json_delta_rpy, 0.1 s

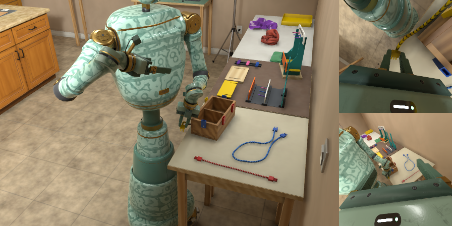R 412 -195 568, -7 93 -37, 100 8 0, 110. L 219 60 98, -20 -18 -96, 55 79 -26, 24. Base. Camera 1370 -780 1068, -71 47 -53, 57 82 -3

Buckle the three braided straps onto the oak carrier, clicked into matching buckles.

{"left": {"position": {"x": -5.4, "y": 2.2, "z": 6.4}, "rotation": {"roll": 0.8, "pitch": 3.7, "yaw": 1.1}, "grip": 0.00}}
